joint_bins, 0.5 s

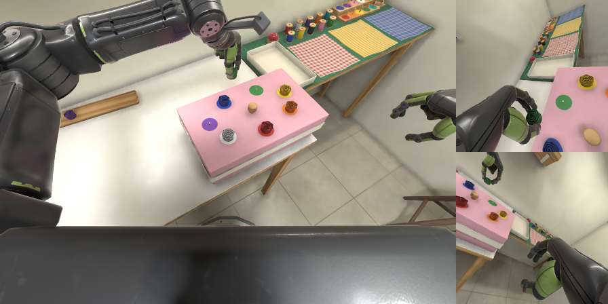R joints 119 120 -106 131 85 -54 -3, 343 -420 218, 26 1 -96, 93 25 26, 43, tips 15 18 124, 24 76 125, 6 76 125, -10 40 66, -21 39 59. L joints 89 21 -84 92 61 -72 61, 549 -16 206, -3 -8 -100, -97 26 1, 26, tips 14 -27 124, 23 -67 125, 6 -69 124, -10 -43 56, -22 -42 50. Torso joints 397. Base. Head 0 62. Camera 86 -2 567, 47 0 -88, 0 -100 0

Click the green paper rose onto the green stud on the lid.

128 128 128 128 128 128 128 115 128 128 128 128 128 128 128 128 128 128 128 128 128 128 128 124 98 126 97 133 145 100 31 129 128 128 128 128 128 128 128 128 128 128 128 128 128 128 128 128 128 128 128 128
